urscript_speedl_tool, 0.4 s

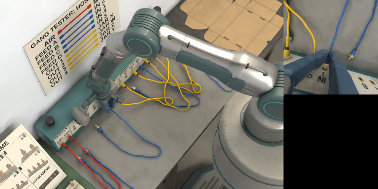R -179 1450 775, 4 100 4, -64 5 -76, 10. Camera 1502, -3 87 50, 100 3 0

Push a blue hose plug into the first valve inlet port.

speedl(in_tool([-0.034, 0.000, 0.000, 0.00, 0.00, 0.00]), a=5)
rq_move(255)
